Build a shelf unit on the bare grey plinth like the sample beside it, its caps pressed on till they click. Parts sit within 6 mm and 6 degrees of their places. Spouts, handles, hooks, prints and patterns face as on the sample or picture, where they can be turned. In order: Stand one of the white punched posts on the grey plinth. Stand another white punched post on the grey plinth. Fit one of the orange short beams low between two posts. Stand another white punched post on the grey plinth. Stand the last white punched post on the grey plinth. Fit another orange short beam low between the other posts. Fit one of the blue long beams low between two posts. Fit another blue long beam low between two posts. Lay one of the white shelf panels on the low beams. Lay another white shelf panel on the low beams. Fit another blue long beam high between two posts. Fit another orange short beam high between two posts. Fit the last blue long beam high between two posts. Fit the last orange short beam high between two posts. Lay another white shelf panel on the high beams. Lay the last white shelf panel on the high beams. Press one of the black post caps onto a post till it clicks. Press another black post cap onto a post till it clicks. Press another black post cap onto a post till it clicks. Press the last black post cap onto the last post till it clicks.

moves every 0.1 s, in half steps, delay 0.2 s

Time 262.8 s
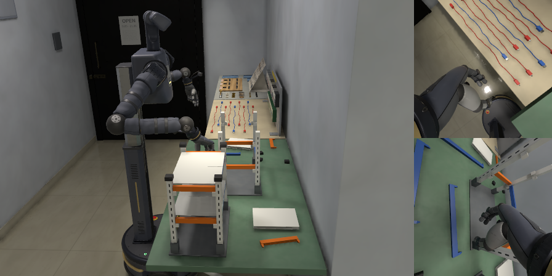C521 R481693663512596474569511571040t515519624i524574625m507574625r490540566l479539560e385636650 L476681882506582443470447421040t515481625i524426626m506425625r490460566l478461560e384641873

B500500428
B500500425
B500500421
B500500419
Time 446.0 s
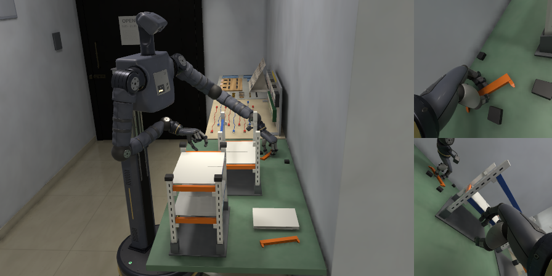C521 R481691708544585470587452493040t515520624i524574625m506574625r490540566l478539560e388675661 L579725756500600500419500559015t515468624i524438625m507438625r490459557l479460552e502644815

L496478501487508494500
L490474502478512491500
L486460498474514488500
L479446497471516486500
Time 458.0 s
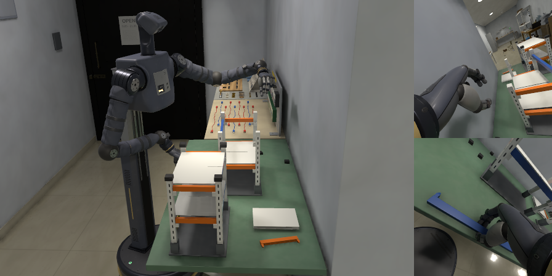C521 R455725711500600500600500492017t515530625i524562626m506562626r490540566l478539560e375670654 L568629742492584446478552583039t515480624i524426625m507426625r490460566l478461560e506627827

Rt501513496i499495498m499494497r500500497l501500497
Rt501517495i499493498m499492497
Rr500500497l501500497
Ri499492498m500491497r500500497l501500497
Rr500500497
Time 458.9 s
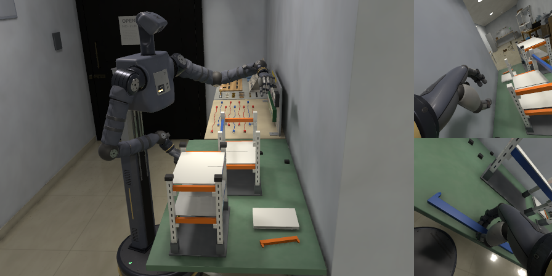C521 R455725711500600500600500492015t515531624i523561625m506561625r491540559l479539554e375670654 L568629742492584446478552583039t515480624i524426625m507426625r490460566l478461560e506627827

R502484498
R503476495r499501499l500501499e507500491
R508470489500498500500
R513466480499494496500
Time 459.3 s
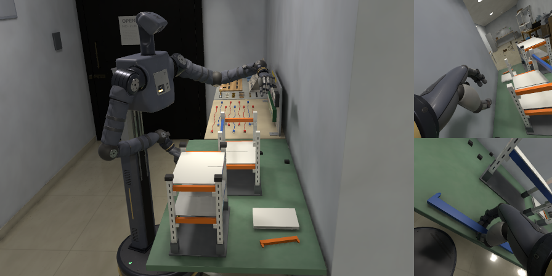C521 R455722711500600500600500492015t515531624i523561625m506561626r490541557l479540552e375670653 L568629742492584446478552583039t515480624i524426625m507426625r490460566l478461560e506627827

R515470477498484490500r500501499l500501499
R511478480497476484500
R511480480495472479500
R515478477492472475500
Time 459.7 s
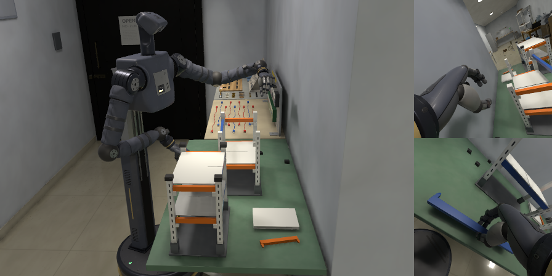C521 R458716707507600499600493503015t515531624i523561625m506561626r490542556l478542551e376667645 L568629742492584446478552583039t515480624i524426625m507426625r490460566l478461560e506627827

R516478475490472475500 L500500500
R516476475488474476500
R518476475486476476500
R520474473486476474500
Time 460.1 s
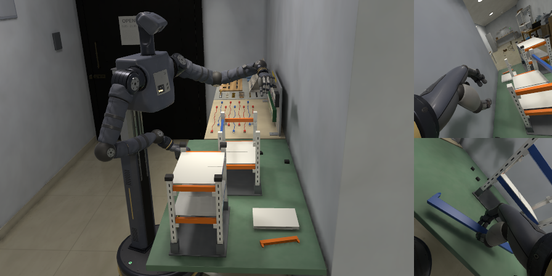C521 R463710701528596494593474527015t515531624i523561625m506561626r490542556l478542551e376662635 L568630742492584446478552583039t515480624i524426625m507426625r490460566l478461560e506627827

R522474472482478475500
R522472470480480475500e509478466
R524472470478482475500
R526472470476482477500
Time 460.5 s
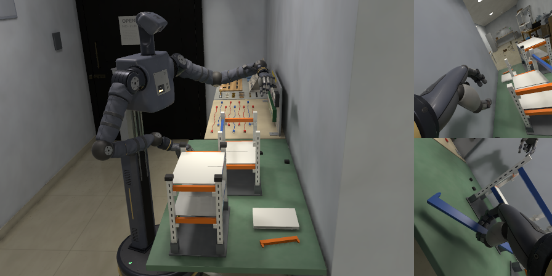C521 R467705695545589488583464543015t515531624i523561625m506561626r490542556l478542551e377657627 L568629742492584446478552583039t515480624i524426625m507426625r490460566l478461560e506627827

R526472470474484478500
R526470470472484478500
R526470474471486480500
R526470476469488483500
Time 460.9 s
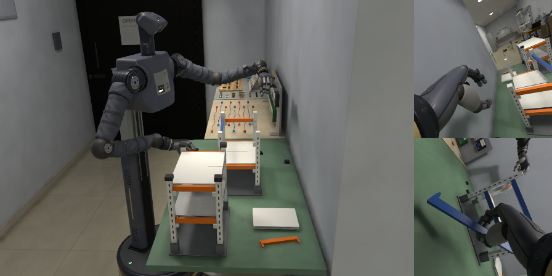C521 R474699688561576479570461561015t515531624i523561625m506561626r490542556l478542551e378653622 L568630742492584446478552583039t515480624i524426625m507426625r490460566l478461560e506627827

R525470480467488485500
R523468482466490487500
R522468486466490487500
R520470489466490489500
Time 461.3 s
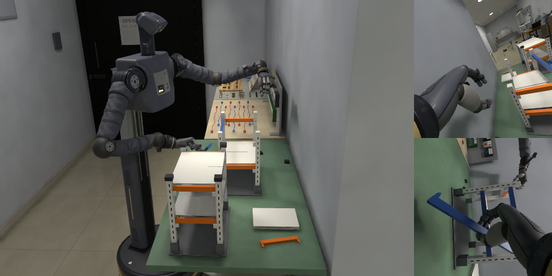C521 R480690683572560466559473576015t515531624i523561625m506561626r490542556l478542551e382651618 L568630742492584446478552583039t515480624i524426625m507426625r490460566l478461560e506627827

R519470493464490492500
R519468495464490492500e537494488
R520468497465490494500
R520468499463490496500
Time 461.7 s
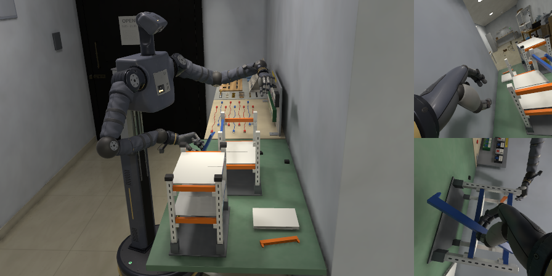C521 R485683681579545458551491586015t515531624i523561625m506561626r490542556l478542551e388650616 L568629742492584446478552583039t515480624i524426625m507426625r490460566l478461560e506627827

R517468503463490496500
R517466503463490498500
R515466504463490498500
R515466506464490500500
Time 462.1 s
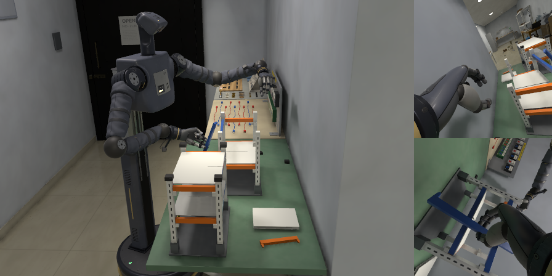C521 R489677681583532454545511588015t515531624i523561625m506561626r490542556l478542551e397650614 L568630742492584446478552583039t515480624i524426625m507426625r490460566l478461560e506627827

R515466508464490500500
R516464510464490500500
R516466512464490502500
R514464514464490502500
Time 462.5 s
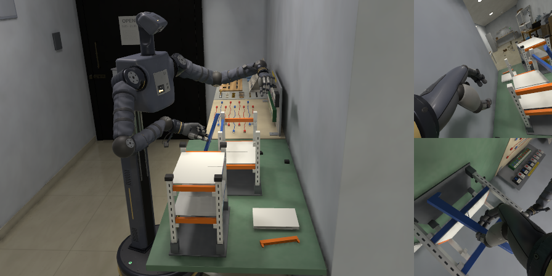C521 R492669682586519453539535585015t515531624i523561625m506561626r490542556l478542551e406649614 L568630742492584446478552583039t515480624i524426625m507426625r490460566l478461560e506627827

R514462514464490502500e564492508
R515462516464488504500
R515462518464488504500
R513462518464488504500
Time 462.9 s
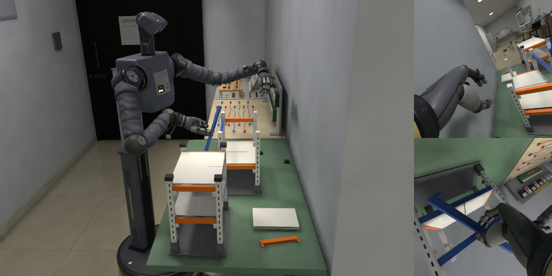C521 R495660686590508457531558575015t515531624i523561625m506561626r490542556l478542551e420648616 L568629742492584446478552583039t515480624i524426625m507426625r490460566l478461560e506627827

R515460518464488506500
R515460516464488506500
R517462516464488506500
R517464516464488506500
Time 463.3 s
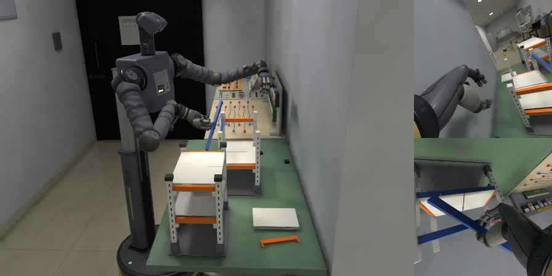C521 R499652690593501464522578559015t515531624i523561625m506561626r490542556l478542551e434645620 L568630742492584446478552583039t515480624i524426625m507426625r490460566l478461560e506627827

R518464513464488506500
R520464511467486507500
R522466511467486507500
R522468511465486508500
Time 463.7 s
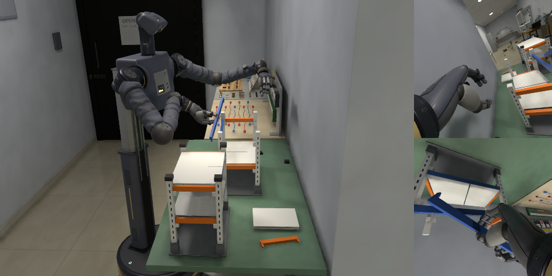C521 R503644693597497474513591538015t515531624i523561625m506561626r490542556l478542551e447638624 L568630742492584446478552583039t515480624i524426625m507426625r490460566l478461560e506627827

R526468508465486508500
R529468505467486509500
R533472505469486509500
R540476500473486508500
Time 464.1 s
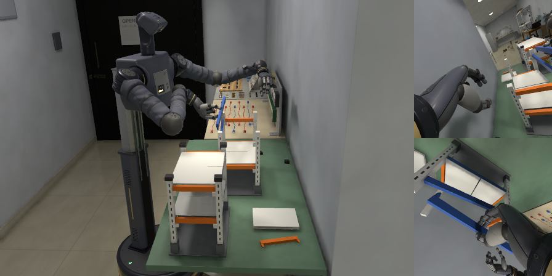C521 R509637695599498486504599514015t515531624i523561625m506561626r490542556l478542551e457628626 L568630742492584446478552583039t515480624i524426625m507426625r490460566l478461560e506627827

R561480490483492505500
R582488481492496501500
R595500471
R600506464
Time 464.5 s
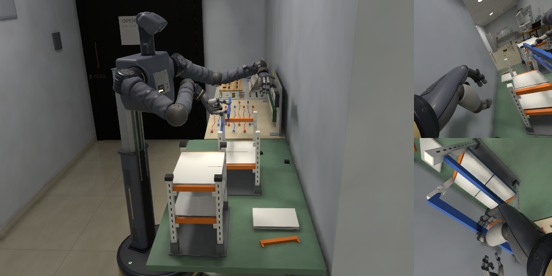C521 R522633694600500492500600500015t515531624i523561625m506561626r490542556l478542551e461619626 L568629742492584446478552583039t515480624i524426625m507426625r490460566l478461560e506627827

R599512458
R590516457t500515496i500493498m499491496r500501499
R567518465
R545518475
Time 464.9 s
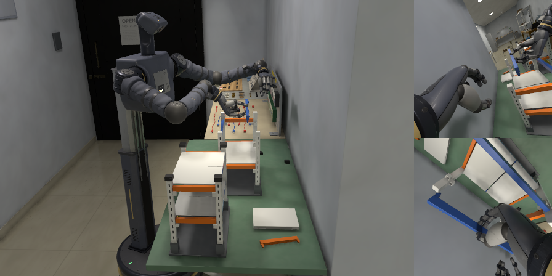C521 R543636686600500493500600500015t515531624i524561625m506561626r490542556l478542551e460617624 L568630742492584446478552583039t515480624i524426625m507426625r490460566l478461560e506627827

R522516486
R507512495
hold
R498502500
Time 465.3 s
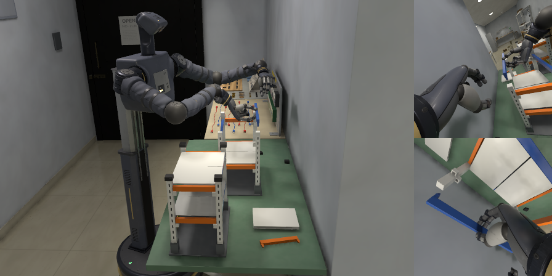C521 R549639682600500493500600500015t515531624i525561625m506561626r490543555l478542550e460617624 L568630742492584446478552583039t515480624i524426625m507426625r490460566l478461560e506627827

hold
hold
R498504500
R498508500502500502500
R498516500
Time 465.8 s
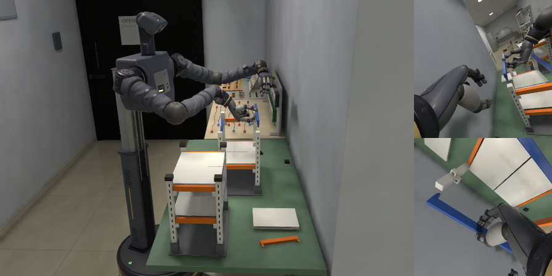C521 R549639682600500493500600500015t515531624i525561625m506561626r490543555l478542550e460618624 L568630742492584446478552583039t515480624i524426625m507426625r490460566l478461560e506627827

R498522500502500502500
R498528500
R498528500
R498530500
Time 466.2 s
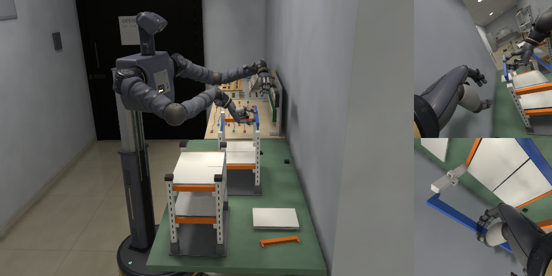C521 R549643682600502493499600502015t515531624i525561625m506561626r490543555l478542550e459620624 L568630742492584446478552583039t515480624i524426625m507426625r490460566l478461560e506627827

R498530500
R500530500
R500530500
R498530500
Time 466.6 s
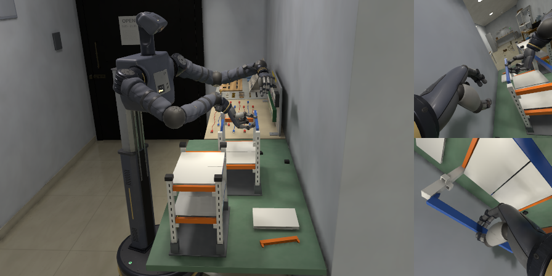C521 R549650682600501493499600502015t515531624i525561625m506561626r490543555l478542550e458624625 L568630742492584446478552583039t515480624i524426625m507426625r490460566l478461560e506627827

R498526500
R500520500
R500514500t501515495i498493498
hold
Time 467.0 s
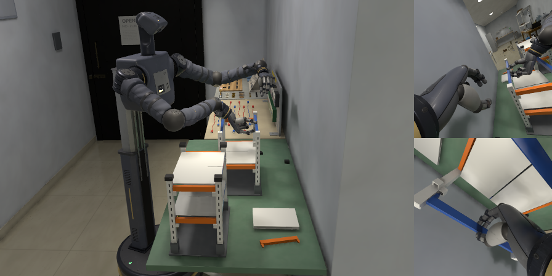C521 R549656682600501493499600502015t515531624i525561625m506561626r490543555l478542550e457626625 L568630742492584446478552583039t515480624i524426625m507426625r490460566l478461560e506627827

hold
hold
hold
hold
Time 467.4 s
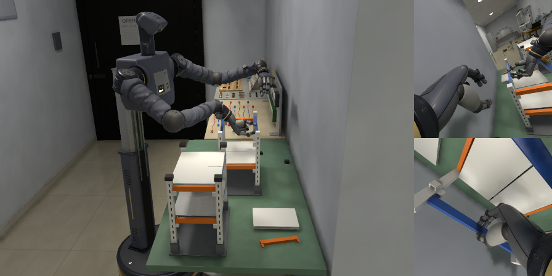C521 R549657682600502493499600502015t515531624i524561625m506561626r490543555l478542550e457627625 L568630742492584446478552583039t515480624i524426625m507426625r490460566l478461560e506627827

hold
R498498500
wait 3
R500500500
R500504500499500504500
R500510500
R500512500499500504500
R500512500
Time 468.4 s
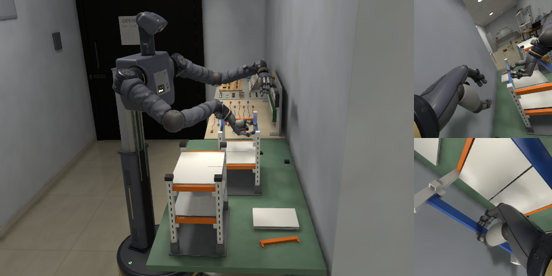C521 R549658682600503493497600501015t515531624i524561625m506561626r490543555l478542550e457627626 L568630742492584446478552583039t515480624i524426625m507426625r490460566l478461560e506627827

R500508500
hold
hold
Rt501512497i499495498m500494497
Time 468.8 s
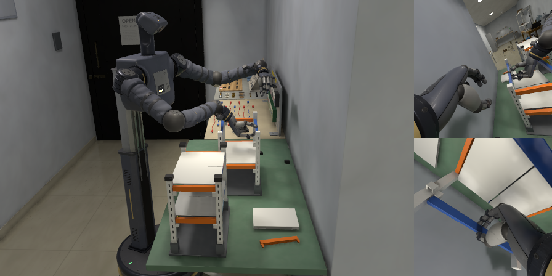C521 R549660682600504493496600501015t515531624i524561625m506561626r490543555l478542550e457627626 L568630742492584446478552583039t515480624i524426625m507426625r490460566l478461560e506627827

Rt500504499i500498499m500498499
Rt500499500i500501500m500501500
Rt500498500i500502500m500502500
Rt500497500i500504500m500503500
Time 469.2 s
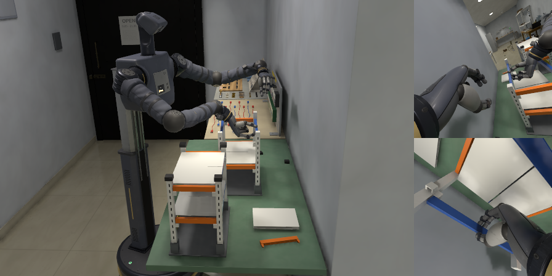C521 R549660682600504493496600501017t515529624i524561625m506561626r490543555l478542550e457627626 L568630742492584446478552583039t515480624i524426625m507426625r490460566l478461560e506627827

Rt500497500i500505500m500504500
Rt500490500i500511500m500512500r500498504l500499503
Rt500493500m500510500r500499503
Rr500498506l501498506
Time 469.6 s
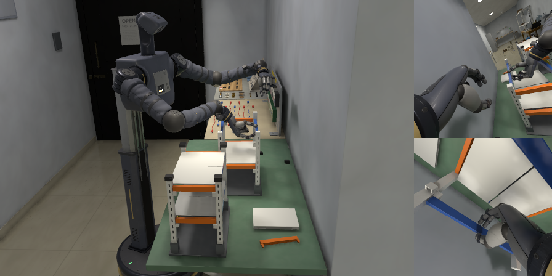C521 R549660682600505493496600501029t515524624i524568625m506568626r490542556l478541551e457627626 L568630742492584446478552583039t515480624i524426625m507426625r490460566l478461560e506627827

Rl500499503
hold
Rr500500502l500500502
Rr500500502
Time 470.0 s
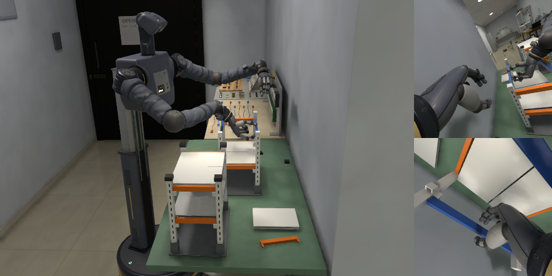C521 R549660682600504493496600501040t515519624i524574625m506574626r490540564l478539558e457627626 L568630742492584446478552583039t515480624i524426625m507426625r490460566l478461560e506627827

Rr500500502
Rr500500502l500500502
Rr500500502
hold
R498500498l501500501
R497500496
R495500493
R488498488
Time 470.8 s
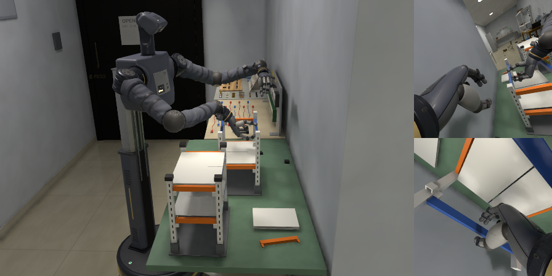C521 R549660682600504493496600501040t515519624i524574625m506574626r490540566l479539560e457627626 L568630742492584446478552583039t515480624i524426625m507426625r490460566l478461560e506627827

R483494482
R478488477505506503500
R476476474511510506500
R470462466515514508500
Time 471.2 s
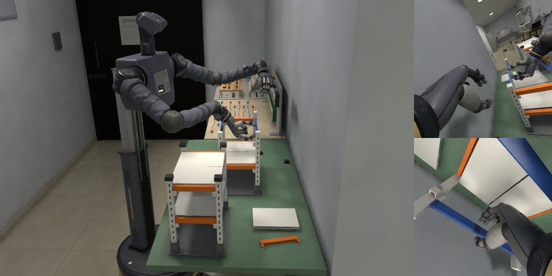C521 R546660679600505492495600501040t515519624i524574625m506574626r490540566l479539560e454626622 L568630742492584446478552583039t515480624i524426625m507426625r490460566l478461560e506627827

R465448461516516510500
R458438454518518511500
R454432451520520511500
R451432449520522511500
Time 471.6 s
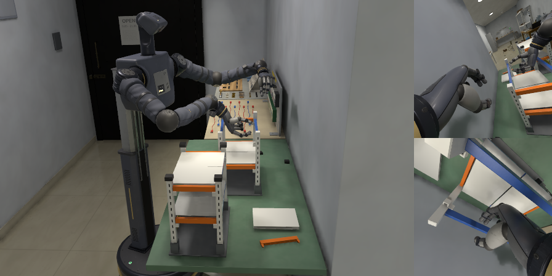C521 R539651671598513483489599513040t515519624i524574625m506574626r490540566l479539560e449621615 L568630742492584446478552583039t515480624i524426625m507426625r490460566l478461560e506627827

R450434451520522511500
R448442456522522511500
R449450460524524510500
R451458461522524511500
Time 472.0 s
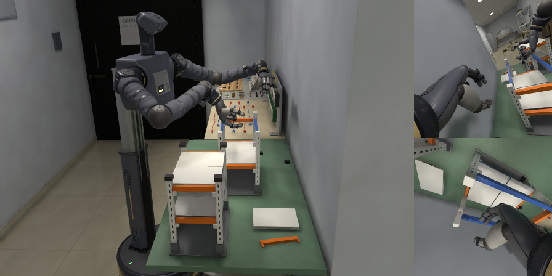C521 R526636659592526470485593533040t515519624i524574625m506574626r490540566l479539560e442615608 L568630742492584446478552583039t515480624i524426625m507426625r490460566l478461560e506627827

R454462463520522509500
R458468466519520507500
R462470466517518507500
R459470462517518507500
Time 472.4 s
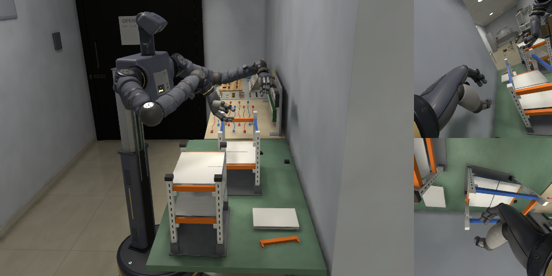C521 R516628651584537460485586550040t515519624i524574625m506574626r490540566l479539560e435611603 L568630742492584446478552583039t515480624i524426625m507426625r490460566l478461560e506627827

R457470458517518507500
R459474462515516508500
R469478469513514506500
R478484477509510503500
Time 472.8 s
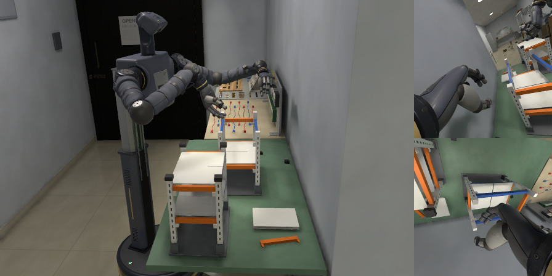C521 R508623643577546456488579561040t515519624i524574625m506574626r490540566l479539560e426607598 L568630742492584446478552583039t515480624i524426625m507426625r490460566l478461560e506627827

R485490484504506501500
R492496491
hold
hold
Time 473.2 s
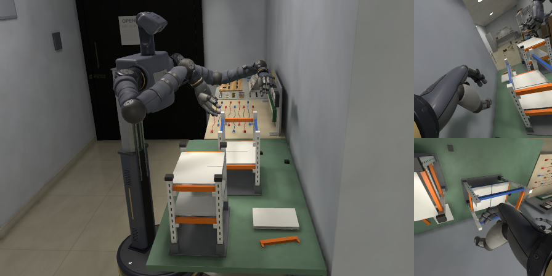C521 R503620639573550454490575566040t515519624i524574625m506574626r490540566l479539560e422606597 L568630742492584446478552583039t515480624i524426625m507426625r490460566l478461560e506627827

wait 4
R500502500
hold
R500500500
hold
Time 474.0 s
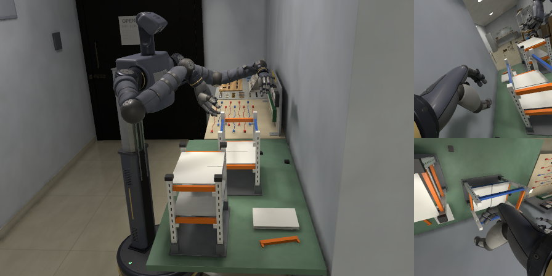C521 R503620639573550454490575566040t515519624i524574625m506574626r490540566l479539560e422606597 L568629742492584446478552583039t515480624i524426625m507426625r490460566l478461560e506627827

B500500498
B500500493
B500500484
B500500475
L499500496 B500500466
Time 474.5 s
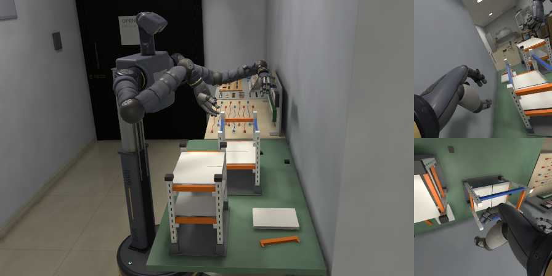C521 R501620637572550452491575566040t515519624i524574625m506574626r490540566l479539560e419606597 L568630739491584446480552583039t515480624i524426625m507426625r490460566l478461560e508627825

R497500496 L499500494 B500500459
B500500452
B500500446
R498500500 B500500440
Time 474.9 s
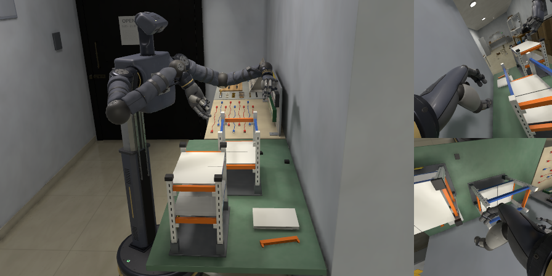C521 R489620626566550444499575566040t515519624i524574625m506574626r490540566l479539560e402606596 L567630719484584447490552585039t515480624i524426625m507426625r490460566l478461560e518627812

L498498498 B500500434
R498500498 B500500429
B500500425
B500500422
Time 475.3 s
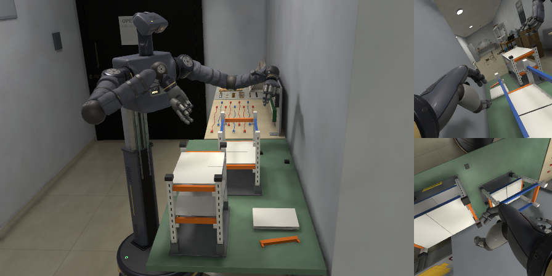C521 R466620613554550432512575565040t515519624i524574625m506574626r490540566l479539560e375606600 L561630688474584451506552585039t515480624i524426625m507426625r490460566l478461560e531627789

R498500500 B500500419
B500500417
B500500417
B500500417
